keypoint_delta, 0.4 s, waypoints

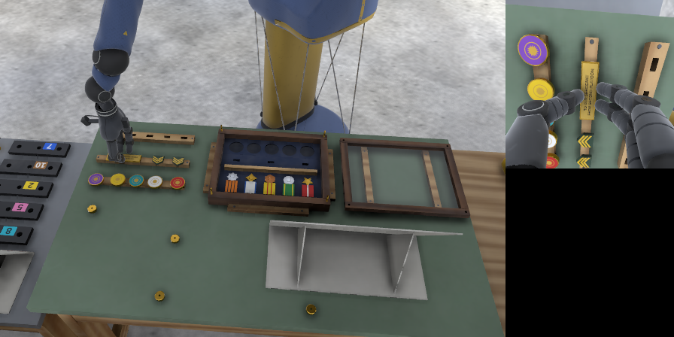R -402 1051 913, 1 100 1, 7 -1 100, 18, tips 0 -21 177, 15 20 178, -15 20 178. Base. Camera 1094, 1 78 63, 100 -1 0

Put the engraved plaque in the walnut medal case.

R500508500500499496500499505t500500500i500499500m500499500 B500500500
